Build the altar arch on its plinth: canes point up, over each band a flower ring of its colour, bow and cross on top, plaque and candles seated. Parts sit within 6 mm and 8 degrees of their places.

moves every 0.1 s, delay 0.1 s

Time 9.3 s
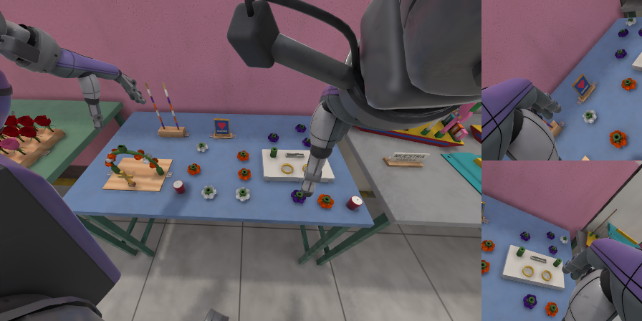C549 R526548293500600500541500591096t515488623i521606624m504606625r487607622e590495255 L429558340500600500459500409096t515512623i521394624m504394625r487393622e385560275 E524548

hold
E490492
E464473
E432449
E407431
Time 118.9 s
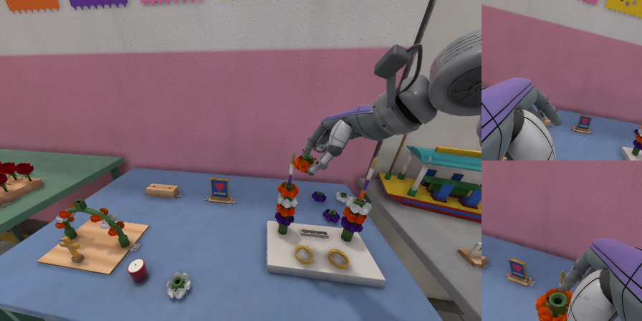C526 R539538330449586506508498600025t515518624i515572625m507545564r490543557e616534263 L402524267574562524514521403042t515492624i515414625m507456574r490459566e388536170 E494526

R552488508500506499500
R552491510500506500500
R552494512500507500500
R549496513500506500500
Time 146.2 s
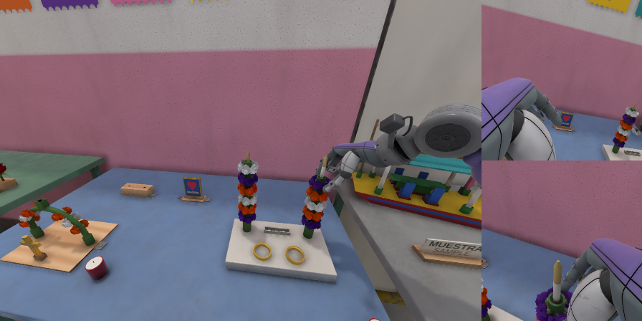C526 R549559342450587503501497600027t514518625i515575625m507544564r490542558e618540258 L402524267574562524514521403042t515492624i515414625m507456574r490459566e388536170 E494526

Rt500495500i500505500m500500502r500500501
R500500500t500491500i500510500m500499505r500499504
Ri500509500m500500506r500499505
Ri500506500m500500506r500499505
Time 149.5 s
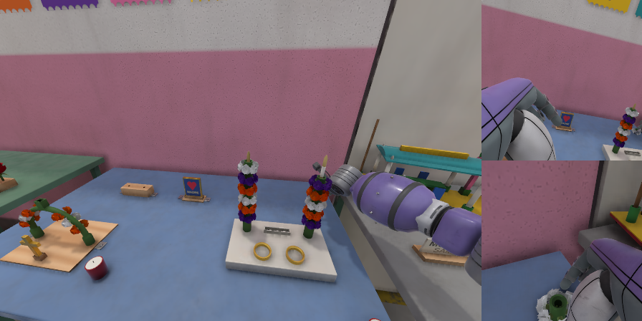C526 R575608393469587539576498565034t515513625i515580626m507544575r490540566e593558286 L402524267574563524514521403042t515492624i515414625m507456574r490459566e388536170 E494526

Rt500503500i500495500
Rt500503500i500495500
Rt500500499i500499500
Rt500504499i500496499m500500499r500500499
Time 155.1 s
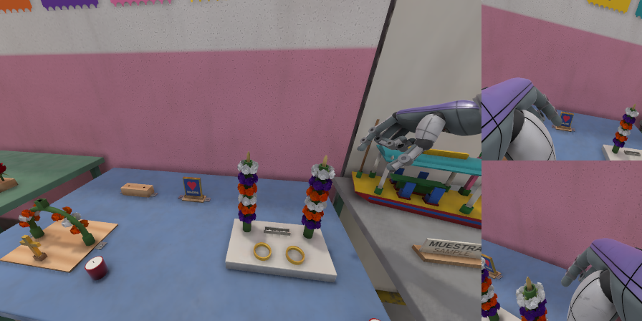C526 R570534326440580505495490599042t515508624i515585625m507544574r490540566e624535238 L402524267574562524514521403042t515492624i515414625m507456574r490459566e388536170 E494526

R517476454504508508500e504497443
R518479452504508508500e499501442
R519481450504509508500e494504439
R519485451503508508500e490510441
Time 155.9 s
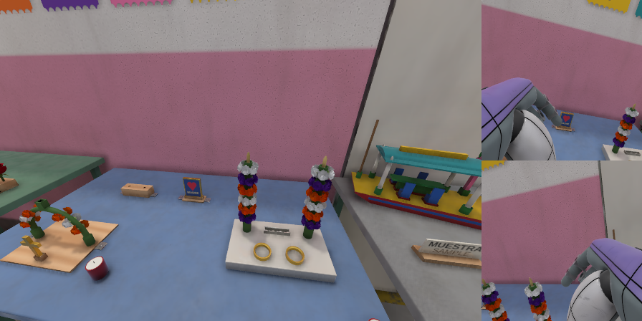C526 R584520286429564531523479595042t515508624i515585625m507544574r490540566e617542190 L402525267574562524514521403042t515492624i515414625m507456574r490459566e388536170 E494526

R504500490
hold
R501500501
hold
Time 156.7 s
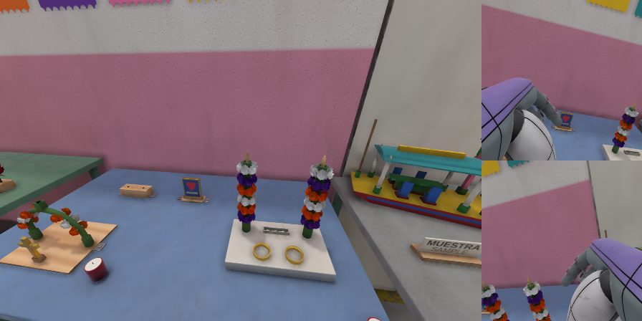C526 R585520284429562532524479595042t515508624i515585625m507544574r490540566e615544187 L402524267574563524514521403042t515492624i515414625m507456574r490459566e388536170 E494526

B501520472
B501525465
B501529460
B501531456
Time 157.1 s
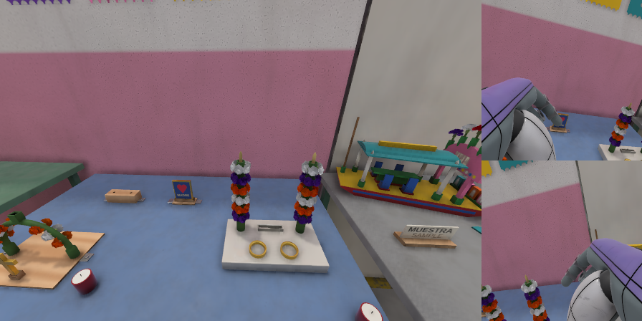C526 R585520284429562532524479595042t515508624i515585625m507544574r490540566e615544187 L402525267574563524514521403042t515492624i515414625m507456574r490459566e388536170 E494526

B502533452
B502535450
B502536449
B502536449
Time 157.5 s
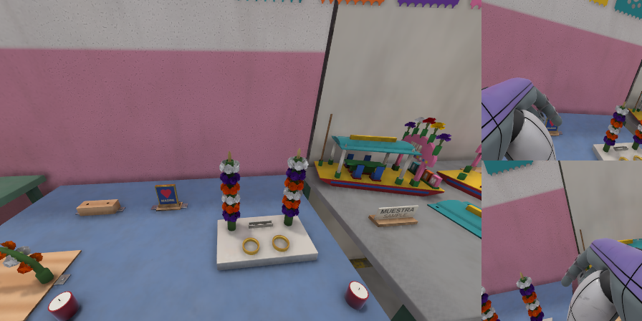C526 R585520284429562532524479595042t515508624i515585625m507544574r490540566e615544187 L402525267574563524514521403042t515492624i515414625m507456574r490459566e388536170 E494526

B502535450
B501533453
B501530457
B501527460
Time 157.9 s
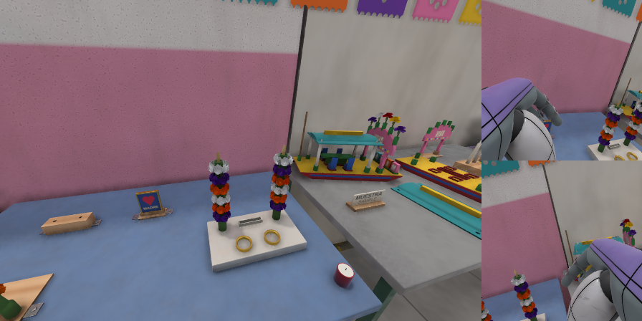C526 R585520284429562532525479595042t515508624i515585625m507544574r490540566e615544187 L402525268574563524514521403042t515492624i515414625m507456574r490459566e388536170 E494526

B501523466
B501519473
B500514480
B500509487
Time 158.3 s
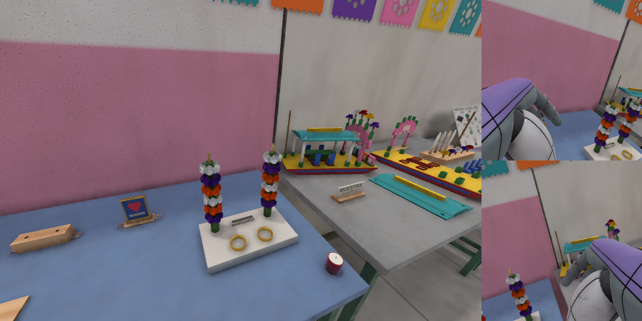C526 R585520284429562532525479595042t515508624i515585625m507544574r490540566e616544187 L402525267574562524514521403042t515492624i515414625m507456574r490459566e388536170 E494526

hold
hold
hold
hold
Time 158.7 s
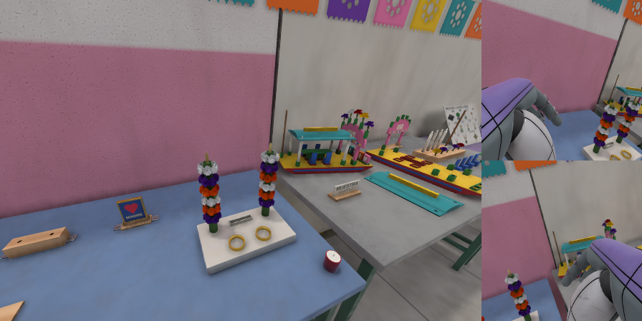C526 R585520284429562532525479595042t515508624i515585625m507544574r490540566e615544187 L402525267574563524514521403042t515492624i515414625m507456574r490459566e388536170 E494526

hold
hold
hold
L493505504502502504500t500497500i500503500
L484510509504505509500t500491500i500509500
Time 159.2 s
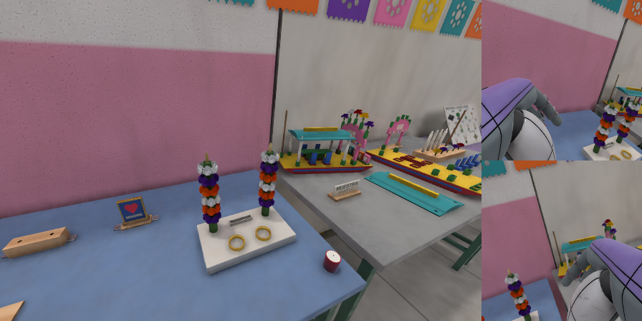C526 R585520284429562532524479595042t515508624i515585625m507544574r490540566e615544187 L402525268574563524514521403042t515492624i515414625m507456574r490459566e387536171 E494526

L479513511506507512500t500488500i500512500
L479515510507508515500t500489500i500512500
L481515507508508516500t500492500i500505500
L482515506508508515500t500499500i500503500
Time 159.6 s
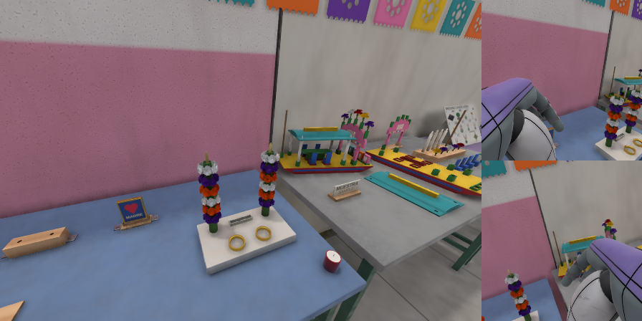C526 R585520284429562532524479595042t515508624i515585625m507544574r490540566e616544187 L393531272563574523498532405024t515480624i515427625m507457574r490459566e383538177 E494526

L483516505508508516500t500498500
L484516504508508516500t501500500i500504500
L486515502507508516500t501494499i501508499m500500498r500500498
L487515501507508516500t500499500i500501500m500500501r500501500
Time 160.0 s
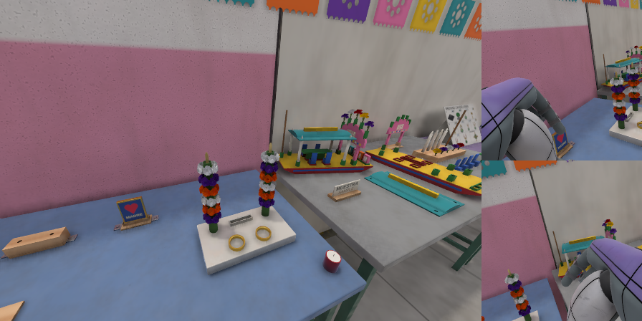C526 R585520284429562532524479595042t515508624i515585625m507544574r490540566e615544187 L385538274548584526478540411020t515478624i515430625m507457574r490459566e382540180 E494526

L488516500508509515500i500498500r500500501
L488516499508509515500
L488515499507508516500
L489515499507508516500
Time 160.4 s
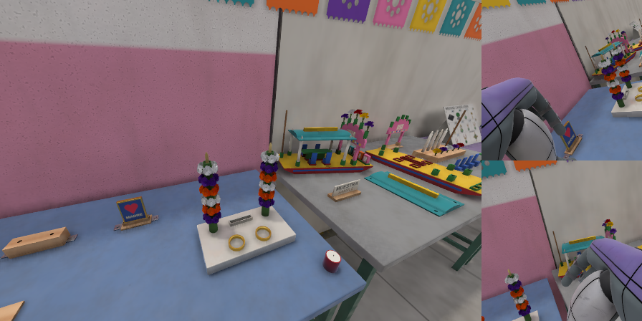C526 R585520284429562532524479595042t515508624i515585625m507544574r490540566e615544187 L379545274531590531457543420019t515477624i515430625m507457575r490460566e381542181 E494526

L490516498507508515500
L490516497508508515500
L491516497508508516500
L491516497507508516500
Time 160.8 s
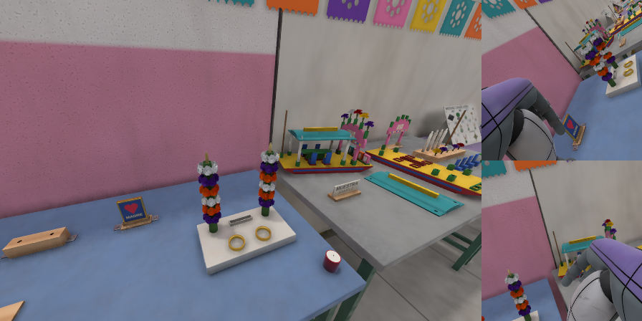C526 R585520284429562532524479595042t515508624i515585625m507544574r490540566e615544187 L374553273514591539439539432019t515477624i515430625m507456575r490459566e382544180 E494526

L491515497507508515500
L491516496508508515500
L491516496508509515500
L492516496507509516500
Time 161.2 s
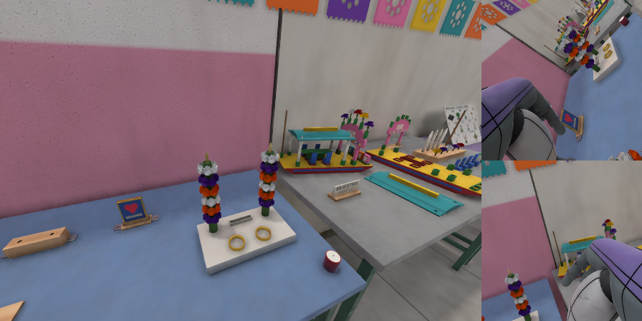C526 R585520284429562532524479595042t515508624i515585625m507544574r490540566e615544187 L369559272499587549423530444019t515477624i515430625m507456575r490459566e384547178 E494526

L492516495507508516500e505510494
L492516495507508515500e505513495
L492516495507508515500
L492516495507508515500
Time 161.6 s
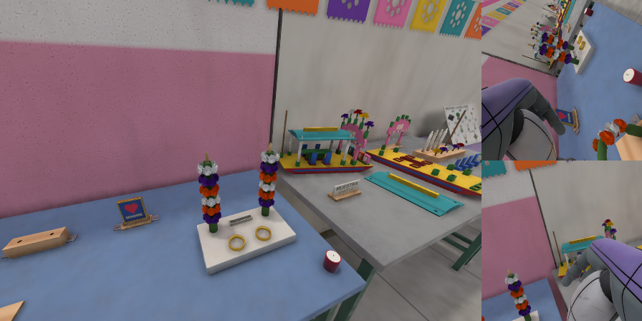C526 R585520284429562532524479595042t515508624i515585625m507544574r490540566e615544187 L365566271486579560411516458019t515477624i515430625m507456575r490459566e386552175 E494526

L494513496506507512500
L495510496505505509500
L497505498
hold
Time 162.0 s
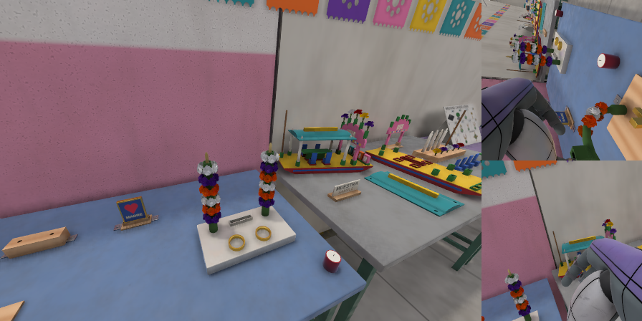C526 R585520284429562532524479595042t515508624i515585625m507544574r490540566e615544187 L363571269479571568406504467019t515477624i515430625m507456575r490459566e388554173 E494526

L500500500500500500500
hold
L500501501
L498506506
L496511511500500501500t500498500i500502500
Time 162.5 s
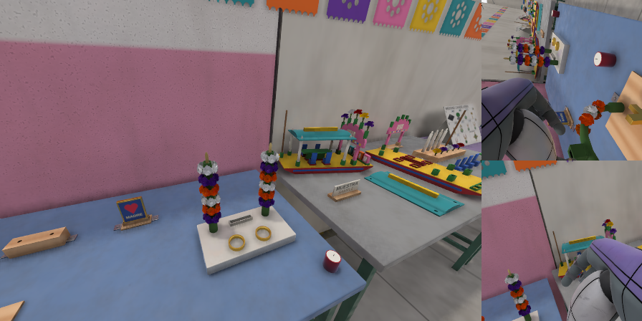C526 R585520284429562532524479595042t515508624i515585625m507544574r490540566e615544187 L362572270479570568406504467019t515477624i515430625m507456575r490459566e387554174 E494526

L496513513t500495500i500504500
L497511511i500504500
L498506506t500496500i500505500
Lt500496500i500505500
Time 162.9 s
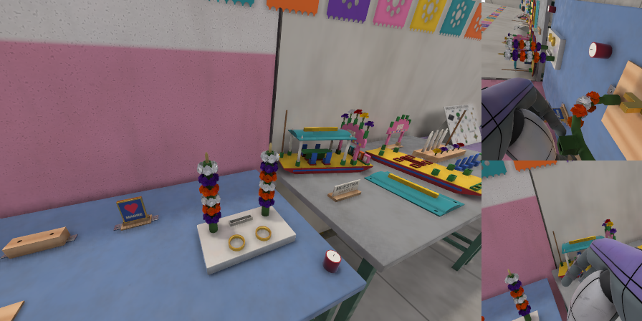C526 R585520284429562532524479595042t515508624i515585625m507544574r490540566e615544187 L361577275479570568406503467013t515473624i515434625m507457575r490459566e385554177 E494526

L500500500i500505500
Lt500496500i500505500
Lt500496500i500505500
Lt500501500i500501500
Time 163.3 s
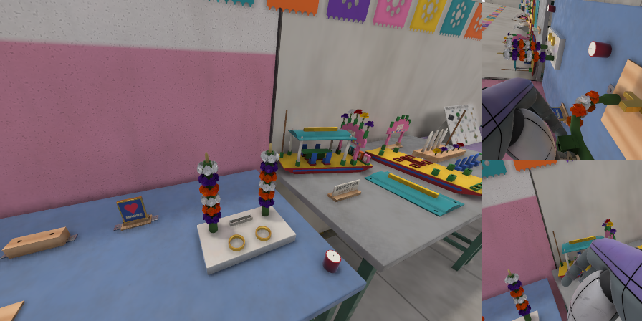C526 R585520284429562532524479595042t515508624i515585625m507544574r490540566e615544187 L361577275479570568406503467007t515469625i515438626m507456575r490459566e385554177 E494526

Lt501496499i501505498m500500499r500500499
Lt501492497i502509496m500500497r500500497
L500498500t501490497i502510497
L500488500m500500497r500500497
L501475501m500500497r500500497
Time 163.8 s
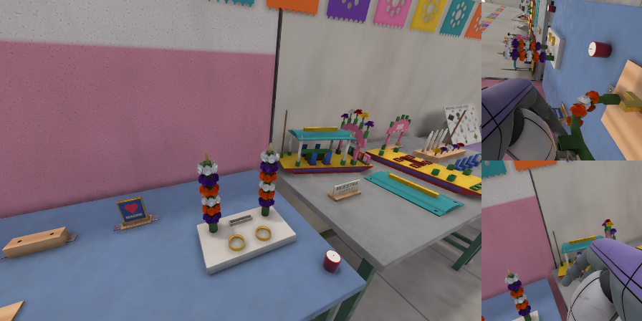C526 R585520284429562532524479595042t515508624i515585625m507544574r490540566e616544187 L361576275479570568406503467006t516469624i516440625m507456572r490459564e385554177 E494526

L505467503499500500500m500500497r500500497
L511463506m500500497r500500497
L520460512
L527461517m500500497r500499497e493493511
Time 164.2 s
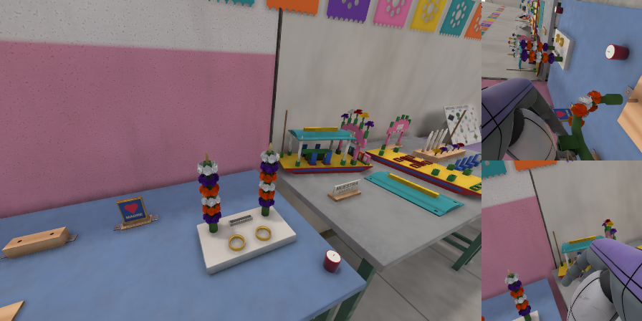C526 R585520284429562532524479595042t515508624i515585625m507544574r490540566e616544187 L364561277479571567406503467006t515469624i516440625m507456568r490459560e383549180 E494526

L532461520e491493516
L533462520m500500497r500499497
L535464521
L537465522m500500497r499499499
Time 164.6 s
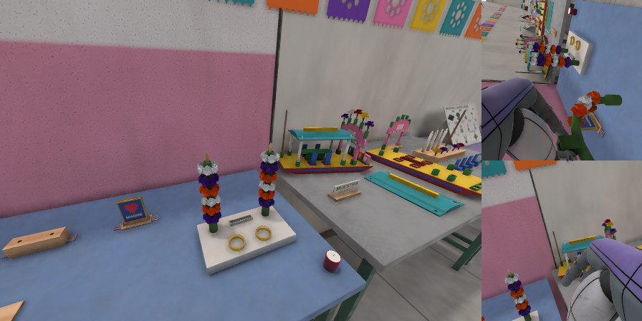C526 R585520284429562532525479595042t515508624i515585625m507544574r490540566e616544187 L378544285478571567406502467006t515469624i516440625m507456565r490458557e378545188 E494526

L538468522
L539470522
L541471524m500499499r500499499
L541474524
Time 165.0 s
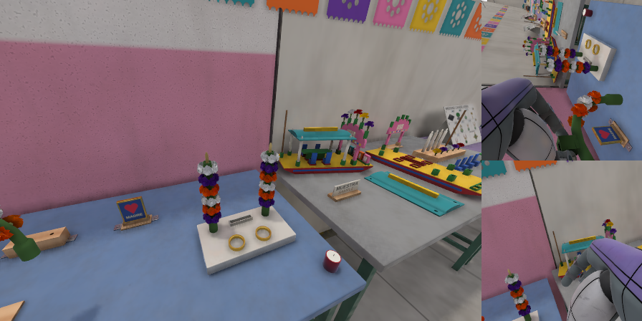C526 R585520284429563532525479595042t515508624i515585625m507544574r490540566e615544187 L395530295478571567406502467006t515469624i516440625m507456563r489457556e374538202 E494526

L541476525501499500500
L542477525
L544478525
L545480526e506477544
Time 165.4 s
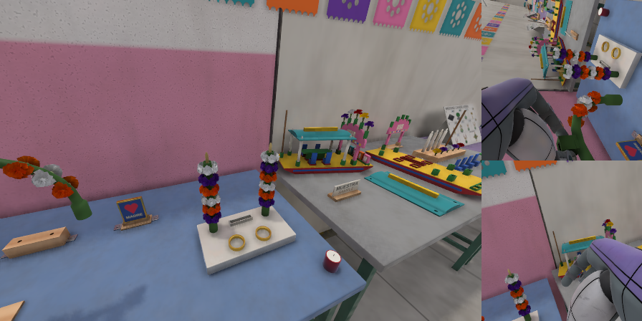C526 R585520284429563532525479595042t515508624i515585625m507544574r490540566e616543187 L413520306478571567406502466007t515469624i516440625m507455562r490457555e374530222 E494526

L545483527
L545484526
L545486527
L545487526
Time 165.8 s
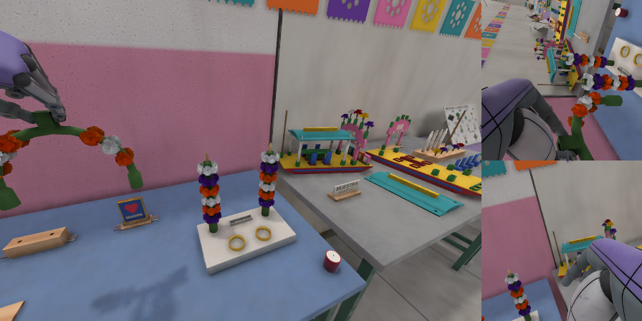C526 R585520284429563532525479595042t515508624i515585625m507544574r490540566e615544187 L433512317478571567406502466007t515469624i516440625m507455562r490457555e380520241 E494526

L545490526e523478537
L546491527
L546491527
L547493527
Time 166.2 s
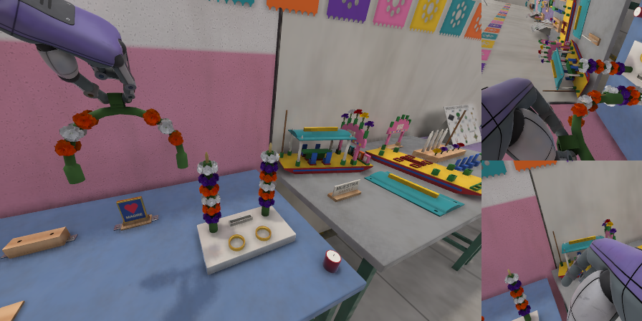C526 R585519284429563532525479595042t515508624i515585625m507544574r490540566e615543187 L453508329477571567406502466007t515469624i516440625m507455562r490457555e391511258 E494526

L547495527e534483531
L547496528e537484529
L546496527e538487526
L547498527500500499500e541489525
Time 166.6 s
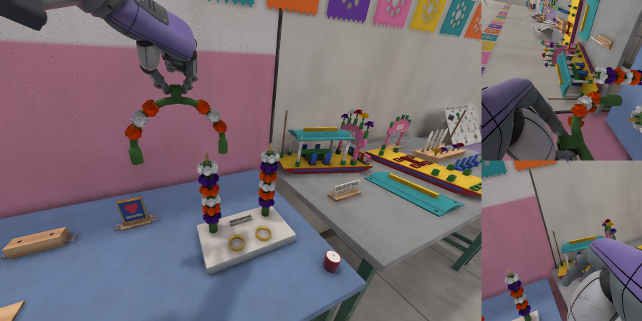C526 R585520284429563532525479595042t515508624i515585625m507544574r490540566e615544187 L474506341477571567406502466007t515469624i516440625m507455562r490457555e408504271 E494526

L546498527e542491522
L544499526501500500500
L537500522
L528500517
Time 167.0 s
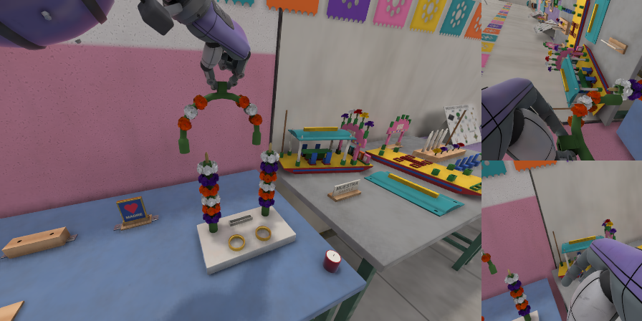C526 R585519284429563532525479595042t515508624i515585625m507544574r490540566e615543187 L494505352478571567406502466007t515469624i516440625m507455562r490457555e427501280 E494526

L513500508t502491498
L503500502
hold
hold
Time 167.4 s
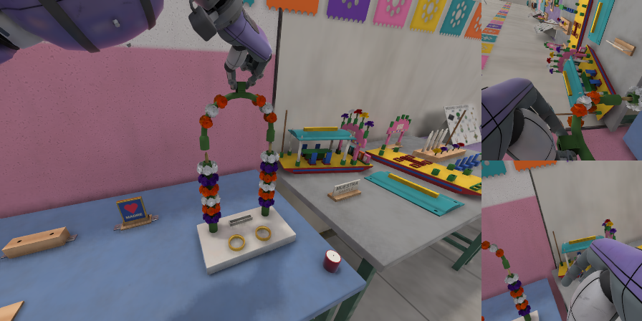C526 R585519284429563532524479595042t515508624i515585625m507544574r490540566e616543187 L499505356478571567406503466007t516469624i516440625m507455562r490457555e431501281 E494526

L500504499501500499500
L500508498502501498500
L499510498
L499510499500502500500
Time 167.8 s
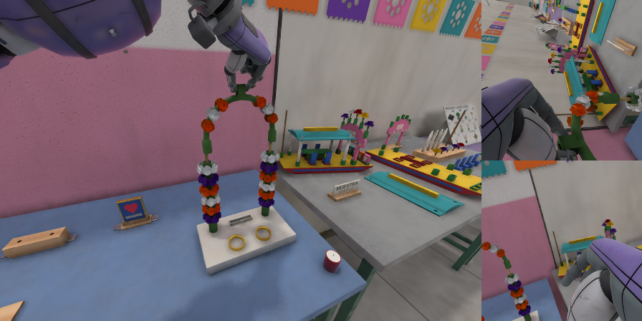C526 R585519284429562532524479595042t515508624i515585625m507544574r490540566e615543187 L499507355479570569406505467007t516469624i516440625m507455562r490457555e428503281 E494526

L500510500500502500500
L500509499500502500500
L500505499500502500500
hold
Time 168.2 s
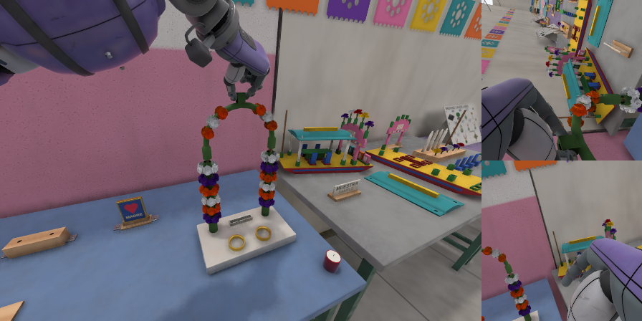C526 R585519284429562532524479595042t515508624i515585625m507544574r490540566e615543187 L499511355481570569405505469007t516469624i516440625m507455562r490457555e426505282 E494526

L500500500
hold
hold
L500501500500501501500
L500502500499501502500
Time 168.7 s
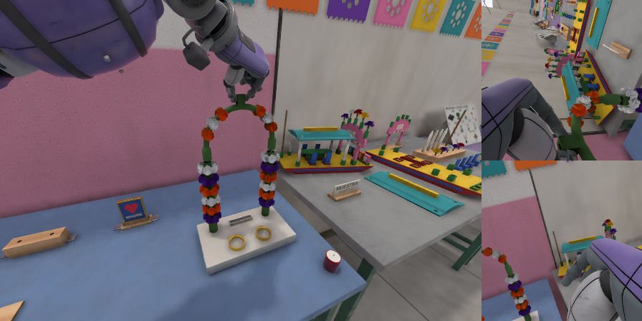C526 R585519284429562532524479595042t515508624i515585625m507544574r490540566e615543187 L499511355482570569405504471007t516469624i516440625m507455562r490457555e426505282 E494526

L500502500499501501500
hold
L499501500
hold
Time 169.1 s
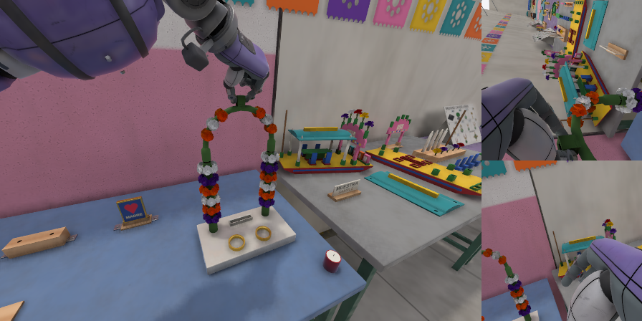C526 R585519284429562532524479595042t515508624i515585625m507544574r490540566e615543187 L499512355482570569404503471007t517469624i516440625m507455562r490457555e426505282 E494526

hold
Lt500493498i501507498
Lt500498499i500502499
Lt500501500i500499500
Lt500501500i500499500
Lt500502500i500498500
Lt500503500i500498500
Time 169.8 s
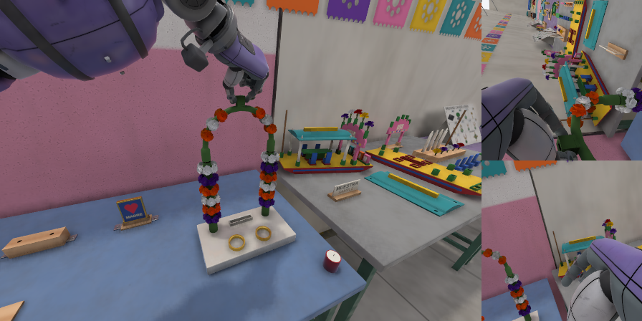C526 R585519284429562532524479595042t515508624i515585625m507544574r490540566e615543187 L499512355482570569404503471009t516470624i516437626m507455562r490457555e426506282 E494526

Lt500506500i500494500m500500502r500501502
Lt500510500i500489500m500501506r500501505
Lt499508500i499490500m500501508r500501505
Li499494500m499501507r500501505
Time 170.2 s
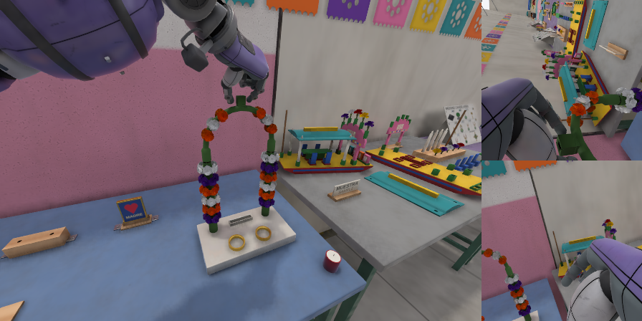C526 R585519284429562532524479595042t515508624i515585625m507544574r490540566e615543187 L499512355482570569404503471022t516479624i516428626m507456568r490458560e426506282 E494526

Lm499500506r500501505
Lr500501504
Lr500501504
Lm500500501
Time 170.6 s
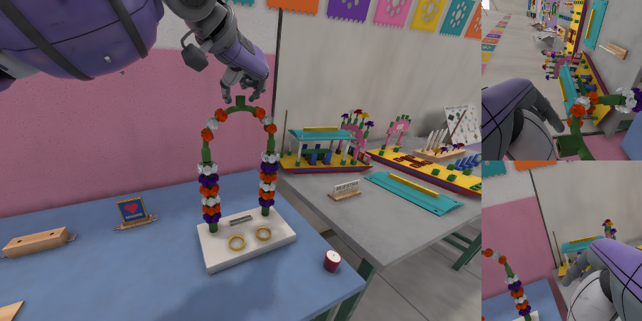C526 R585519284429562532524479595042t515508624i515585625m507544574r490540566e615543187 L499512355482570569404503471025t515481624i515426626m506456573r490460566e426506282 E494526

hold
hold
L503491491e500490495
L504483481t500498500i500503500
L494485475t500495500i500505500
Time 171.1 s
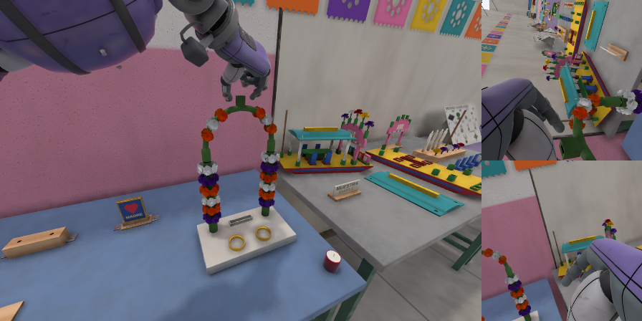C526 R585520284429562532524479595042t515508624i515585625m507544574r490540566e615544187 L500509351482570569404503471025t515481624i515426626m506457574r490460566e425502280 E494526

L479496475i500505500
L465508477t500496500i500506500
L457518480t500497500
L454522480500499500500t500497500e455518477
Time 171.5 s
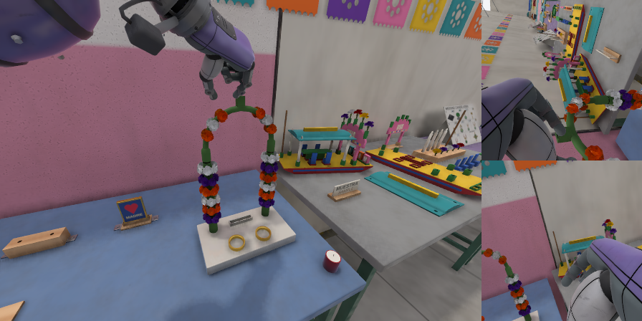C526 R585520284429562532524479595042t515508624i515585625m507544574r490540566e615544187 L487511341482570569404503471016t515476624i515432626m506457574r490460566e410506274 E494526

L454524480t500497500i500505499r500500499e456519473
L455524479t500499500i499500500r501500500e459522471
L455524479t500499500e462523468
L455524478e465523464
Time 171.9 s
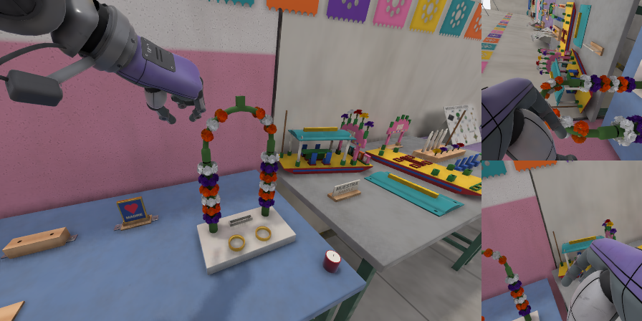C526 R585520284429562532524479595042t515508624i515585625m507544574r490540566e615544187 L467521332481569570404504471013t515473624i515434626m506457574r490460566e392515261 E494526

L456524477e467523459
L457524476
L457524476499499500500r499500500
L458524475
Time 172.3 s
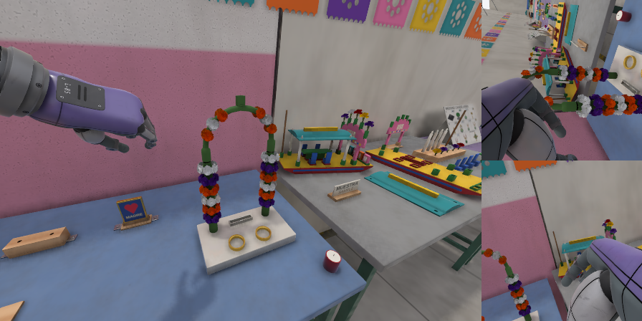C526 R585519284429562532524479595042t515508624i515585625m507544574r490540566e616544187 L447532321481569569405504470014t515473624i515433626m506457574r490460566e379526241 E494526

L458524475
L459524474
L460525473
L460525473
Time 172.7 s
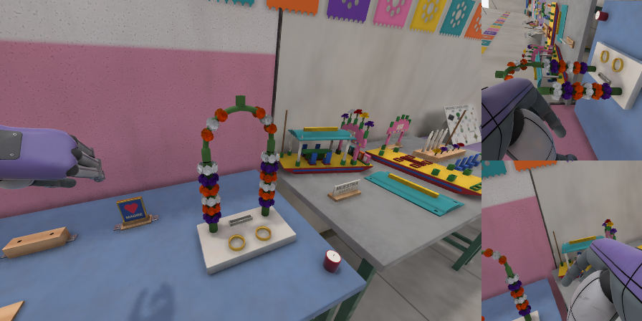C526 R585519284429562532524479595042t515508624i515585625m507544574r490540566e616544187 L429543309481570569405504470013t515473624i515433626m506457574r490460566e373535216 E494526

L461524472
L460525471499499500500e509514445
Re501501501 L461526470e513516448
L462526470
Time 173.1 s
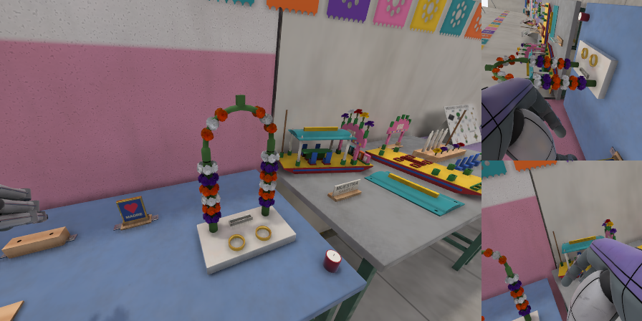C526 R585519284429562532524479595042t515508624i515585625m507544574r490540566e616544188 L412554297480570569405504469013t515473624i515433626m506457574r490460566e377541192 E494526

L462526470
L463527469
L464526469
L464526468500499500500e521517471
